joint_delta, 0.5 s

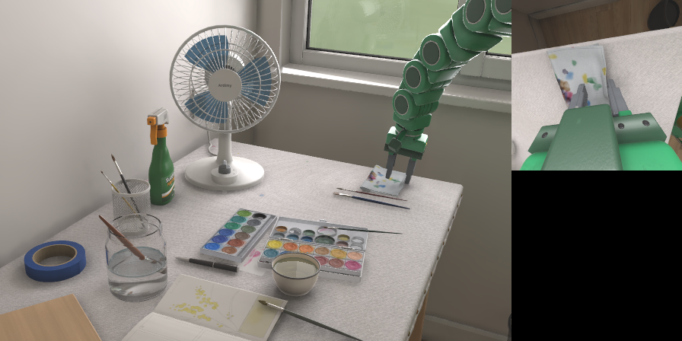R joints -13 19 8 18 -16 13 53, 803 42 775, 18 -3 -98, -67 -74 -10, 40. Camera -421 888 1381, 87 -32 -39, -33 -94 3

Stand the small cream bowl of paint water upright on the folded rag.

R521483476502482532521540
